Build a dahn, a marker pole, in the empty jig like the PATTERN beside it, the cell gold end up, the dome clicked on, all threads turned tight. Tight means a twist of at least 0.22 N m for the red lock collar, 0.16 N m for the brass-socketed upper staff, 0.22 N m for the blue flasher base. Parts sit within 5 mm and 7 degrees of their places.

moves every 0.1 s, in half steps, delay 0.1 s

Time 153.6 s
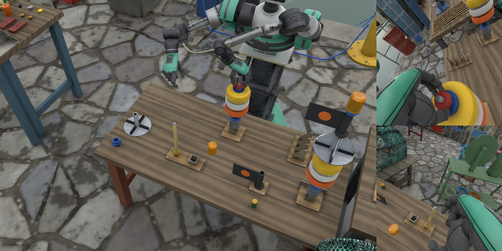C549 R482778558531594489465500406039t515510615i515584616m506543574r490540566l478540559e479779657 L552791566500600501406500534031t516477624i524431625m506432625r491459558l479459553e610718581

L500500500500608500500r499499499l500499498
L503500501500610500500r499499499
L503502501500610500500
L502502499500608500500e588492475
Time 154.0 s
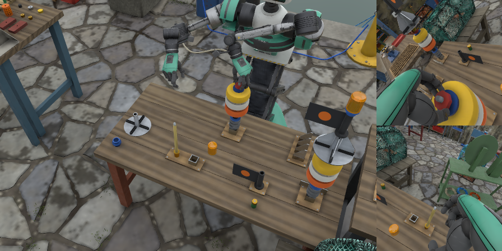C549 R482777558531594489465500406039t515510615i515584616m506543574r490540566l478540559e479779657 L552791566500600501452499588030t515477624i524431625m506432625r490458557l478458551e620715577

L502502499501608497500r500499499
L500502500501608497500e600516469
L501504502502610499500
L503504501502608499500e598540472
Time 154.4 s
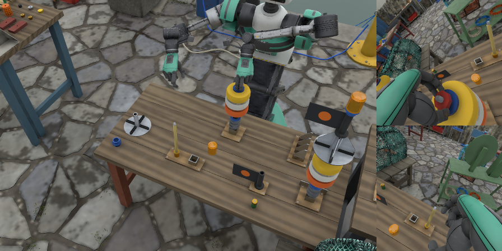C549 R482777558531594489465500406039t515510615i515584616m506543574r490540566l478540559e479779657 L552790565500600500531500595030t515477624i524431625m506432625r490458556l478458551e640715571

L502506499502602499500
L500506500502596499500
L499506498502588499500
L502506499504584498500e524550481
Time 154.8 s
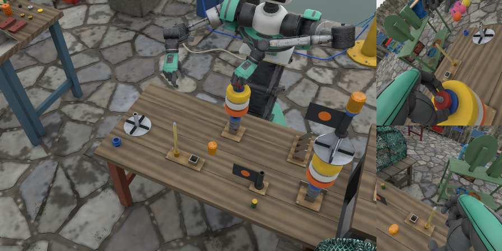C549 R482777558531594489465500406039t515510615i515584616m506543574r490540566l478540559e479779657 L552790565500600499589501547030t515477624i524431625m506432625r490457556l478458550e658725565

L502506499504584498500
L500506500504586498500e491554478
L500506500503590496500
L500504500503600496500
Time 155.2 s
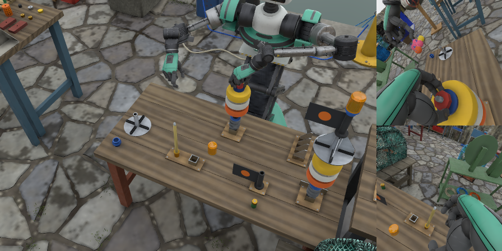C549 R482777558531594489465500406039t515510615i515584616m506543574r490540566l478540559e479779657 L552790565499600499597501477030t515477624i524431625m506432625r490457556l478458550e659739560

L500504500505608496500e428552480
L498504501505610496500
L498504501503610496500e396524497
L499502503503612496500
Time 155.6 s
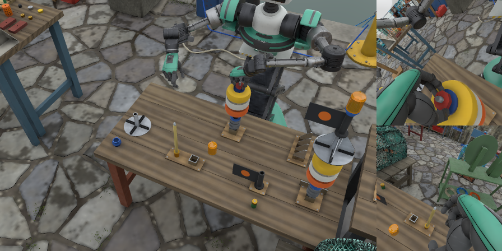C549 R482778558531595489465500406039t515510615i515584616m506543574r490540566l478540559e479779657 L552790564499600499553500415030t515477624i524431625m506432625r490457556l478458550e641748557

L499502503503608496500e393508517
L499502503502598495500
L501500502500578496500t500489498i499505499m501505499
L501500502500546496500t500497500i500501500m500501500
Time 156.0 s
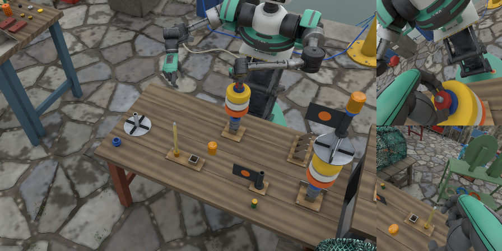C549 R482778558531595489465500406039t515510615i515584616m506543574r490540566l478540559e479779657 L552791565498600500488500401030t515477624i524431625m506432625r490457556l478458550e625749560

L501500502501508497500t500501500i500499500m500499500
L500502500499460498500t500501500i500498500m499499500e531494491
L502502499500424500500t500502500i500498500m500498500
L503500501500402500500t501502500i500498500m500497500e591496478
